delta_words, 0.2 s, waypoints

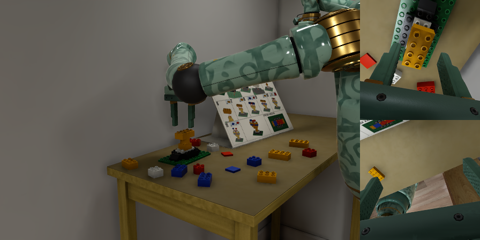R 535 0 1380, 0 100 0, 81 0 58, 110. L 5 215 1036, 0 100 0, -83 0 55, 51. Base. Camera 1134, 0 19 98, 100 2 0

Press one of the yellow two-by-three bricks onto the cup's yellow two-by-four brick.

R right 0 L left 17 up 6 near 8 ccw 7 open 1 B500500500
